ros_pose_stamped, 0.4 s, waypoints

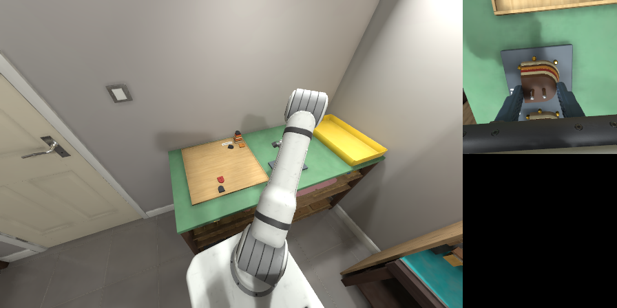R 450 -442 883, 0 0 -100, 100 -8 0, 48. Base. Head -25 45. Camera -3 116 1578, 64 -30 -71, -42 -91 0
pose: {position: {x: 0.4498, y: -0.4420, z: 0.8833}, orientation: {x: 0.736, y: 0.677, z: 0.000, w: 0.000}}
gripper: {position: 0.0485}
base: {forward: 0.0000, left: 0.0000, turn_left: 0.000}
head: {pan: -0.434, tilt: 0.785}

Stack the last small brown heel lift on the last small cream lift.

pose: {position: {x: 0.4501, y: -0.4420, z: 0.8831}, orientation: {x: 0.736, y: 0.677, z: 0.000, w: 0.000}}
gripper: {position: 0.0605}
base: {forward: 0.0001, left: 0.0000, turn_left: 0.000}
head: {pan: -0.435, tilt: 0.785}
